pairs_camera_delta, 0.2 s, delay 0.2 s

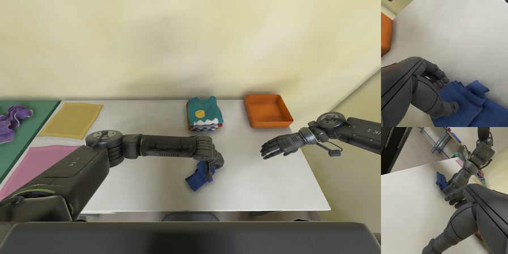R 341 114 571, -17 60 78, -97 4 -24, 81, tips 13 -11 103, 18 89 104, 3 90 105, -10 90 102, -24 88 86. L 92 180 627, -23 63 74, -92 10 -38, 37, tips 13 -15 104, 18 -64 105, 4 -64 105, -10 -64 102, -23 -66 92. Base. Head 0 54. Camera 1423, 0 -58 -81

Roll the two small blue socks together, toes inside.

R: position x=+0 y=+0 z=+0 thumb thumb_x=+0 thumb_y=+1 thumb_z=+0 index index_x=+0 index_y=+0 index_z=+0 middle middle_x=+0 middle_y=-1 middle_z=+0 ring ring_x=+0 ring_y=+0 ring_z=+0 little little_x=+0 little_y=+0 little_z=+1 | L: position x=+0 y=+7 z=+9 rotation rx=+0.0 ry=+0.2 rz=-0.1 grip=-1 thumb thumb_x=+0 thumb_y=+0 thumb_z=+0 index index_x=+0 index_y=+1 index_z=+0 middle middle_x=+0 middle_y=+0 middle_z=+0 ring ring_x=+0 ring_y=+0 ring_z=+0 little little_x=+0 little_y=+1 little_z=+0 | base forward=+0 left=+0 turn_left=+0.0
